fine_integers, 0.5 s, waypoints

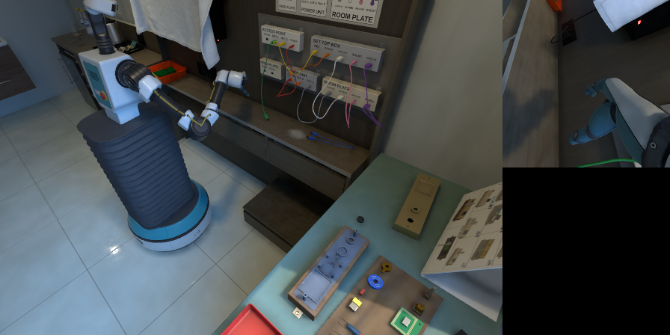R 557 -313 915, 57 -1 -83, 46 83 31, 90, tips 15 -7 124, 23 97 126, 6 100 126, -10 40 66, -22 39 59. Base. Camera -494 -1312 1643, 53 51 -68, 64 -77 -7
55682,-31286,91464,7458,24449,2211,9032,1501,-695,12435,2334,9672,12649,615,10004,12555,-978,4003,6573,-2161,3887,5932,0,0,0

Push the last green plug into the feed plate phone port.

53903,-31474,84208,2118,22824,3053,5090,1510,1432,12485,2332,7796,12573,612,7711,12553,-986,4033,6500,-2142,3881,5931,-6,-12,3
